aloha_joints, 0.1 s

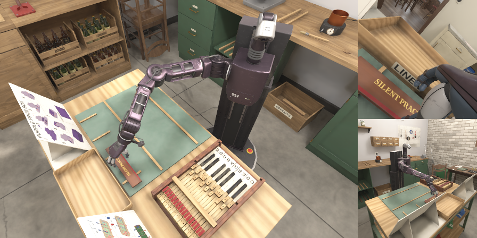R joints 99 52 -119 65 74 -44 52, 627 -414 63, 2 -1 -100, 90 -44 2, 54, tips 12 6 105, 20 73 105, 5 73 105, -8 34 55, -18 33 50. Torso joints 561. Base. Camera 948 22 967, -57 -25 -78, -41 91 0
[1.729, 0.915, -2.081, 1.136, 1.294, -0.770, 0.909, 0.67, 0.012, 0.006, 0.105, 0.020, 0.073, 0.105, 0.005, 0.073, 0.105, -0.008, 0.034, 0.055, -0.018, 0.033, 0.050, 0.561, 0.000, 0.000, 0.000]

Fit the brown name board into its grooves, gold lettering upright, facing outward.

[1.670, 0.905, -2.082, 1.124, 1.248, -0.722, 0.958, 0.68, 0.013, 0.005, 0.105, 0.020, 0.073, 0.105, 0.005, 0.073, 0.105, -0.008, 0.034, 0.055, -0.018, 0.033, 0.050, 0.561, 0.000, 0.000, 0.000]
